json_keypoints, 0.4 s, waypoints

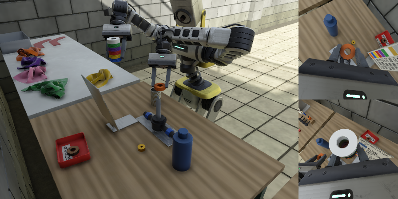R 539 72 371, 50 50 -71, 71 -70 0, 46. L 429 209 259, 48 38 -79, 62 -78 0, 44. Base. Camera 929 794 644, -52 -69 -51, -79 62 -3
{"right": {"points": [479.6, 11.5, 456.5, 515.7, 94.9, 371.4, 562.8, 48.2, 371.4]}, "left": {"points": [371.5, 163.7, 353.5, 449.3, 184.4, 259.0, 409.6, 234.4, 258.8]}, "base": [0.0, 0.0, 0.000]}

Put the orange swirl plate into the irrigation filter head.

{"right": {"points": [479.3, 11.5, 456.9, 518.9, 91.4, 371.8, 559.0, 51.7, 371.9]}, "left": {"points": [353.1, 130.3, 313.9, 428.5, 153.2, 219.5, 396.0, 196.3, 219.4]}, "base": [-0.1, 0.0, 0.000]}
